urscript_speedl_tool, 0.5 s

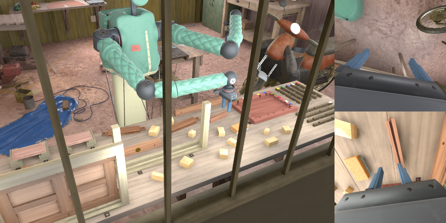R 370 949 1535, 0 100 0, -51 1 86, 40. L 519 755 2232, 0 100 0, 86 0 51, 110. Base. Camera 1038, 0 54 84, 100 0 0

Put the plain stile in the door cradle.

speedl(in_tool([0.022, 0.223, 0.008, 0.00, 0.01, 0.07]), a=5) # right
rq_move(162) # right
speedl(in_tool([0.000, 0.000, 0.000, 0.00, 0.00, 0.00]), a=5) # left
rq_move(0) # left
set_base([0.000, 0.000, 0.000])
